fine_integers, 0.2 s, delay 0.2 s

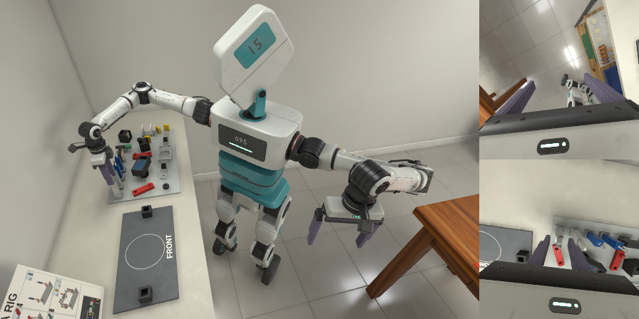R 397 -516 141, -1 1 -100, -70 -71 0, 46. L 315 415 349, 0 0 -100, 48 -88 0, 128. Base. Camera 794 358 989, -65 -36 -67, -52 85 4
39739,-51619,14145,-29005,11942,119,4588,31532,41480,34872,-30435,-7751,-7,12800,0,0,0

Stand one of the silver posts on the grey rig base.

39730,-51623,9462,-28989,11928,64,4588,31541,41482,34869,-30433,-7752,-4,12800,-38,1,-4
